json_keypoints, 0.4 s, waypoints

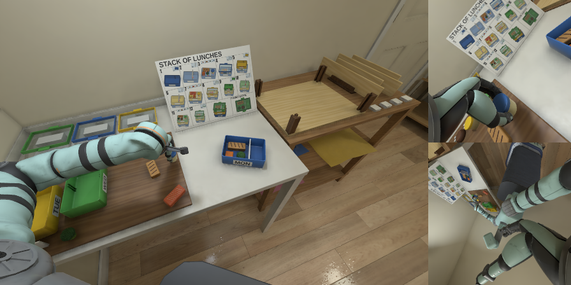R 140 -452 630, 38 83 41, -28 53 -80, 81, tips 13 -10 103, 18 89 104, 3 90 105. L 446 285 91, -1 0 -100, -91 -42 1, 29, tips 12 -18 104, 20 -60 105, 5 -59 105. Base. Head 16 42. Camera 136 23 569, 63 21 -75, 28 -96 -3
{"right": {"points": [94.5, -551.3, 580.3, 153.9, -478.4, 670.1, 125.6, -425.3, 589.5], "thumb": [12.6, -10.4, 103.3], "index": [17.8, 89.0, 104.3], "middle": [3.4, 89.6, 105.3]}, "left": {"points": [447.4, 285.2, 211.3, 424.2, 274.6, 91.5, 468.4, 295.0, 91.0], "thumb": [12.3, -18.3, 104.2], "index": [19.8, -59.9, 105.0], "middle": [5.5, -59.1, 104.8]}, "base": [0.0, 0.0, 0.000], "head": [0.281, 0.727]}

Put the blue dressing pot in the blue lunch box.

{"right": {"points": [94.2, -552.1, 579.9, 153.7, -479.3, 669.9, 125.3, -426.1, 589.3]}, "left": {"points": [507.0, 155.9, 216.1, 490.7, 150.5, 96.2, 523.4, 160.2, 96.1], "thumb": [13.0, -29.9, 102.0], "index": [19.0, -53.3, 103.6], "middle": [5.4, -53.5, 103.1]}}
